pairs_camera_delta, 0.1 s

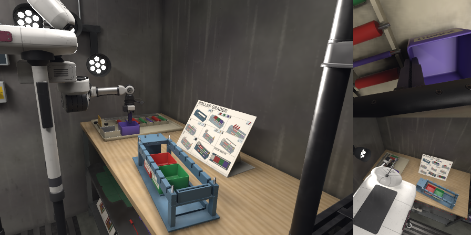R -322 28 1557, -4 96 26, 43 25 -87, 2. Base. Camera 516, 4 -96 -27

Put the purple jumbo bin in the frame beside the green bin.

position x=+3 y=-42 z=-15 rotation rx=+0.1 ry=+0.0 rz=+0.0 grip=-2 | base forward=+0 left=+0 turn_left=+0.0
